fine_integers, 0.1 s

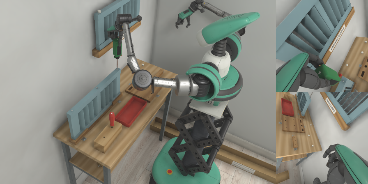R 401 -479 317, 1 0 -100, 70 71 0, 41, tips 16 9 116, 15 85 118, 6 43 74, -9 40 66, -21 39 59. L 563 153 452, -2 1 -100, -87 50 2, 36, tips 16 -25 128, 24 -76 127, 4 -75 127, -10 -40 66, -22 -40 59. Base. Camera -174 1272 1291, 34 -65 -68, -86 -50 6
40055,-47923,31677,11855,29020,-34,4051,1554,863,11634,1512,8486,11768,598,4340,7423,-945,4039,6560,-2141,3877,5912,56277,15321,45196,15688,-27085,-348,3601,1633,-2479,12769,2422,-7618,12697,390,-7540,12684,-1005,-4024,6607,-2171,-3955,5940,0,0,0

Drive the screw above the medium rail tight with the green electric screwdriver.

40123,-47916,31651,11858,29025,-40,4028,1548,857,11632,1515,8484,11772,600,4341,7433,-948,4052,6563,-2125,3875,5916,56352,15384,44729,15669,-27051,-407,2098,1717,-5539,11962,2269,-6124,12501,340,-6158,12304,-1007,-4028,6619,-2150,-3955,5942,0,11,0
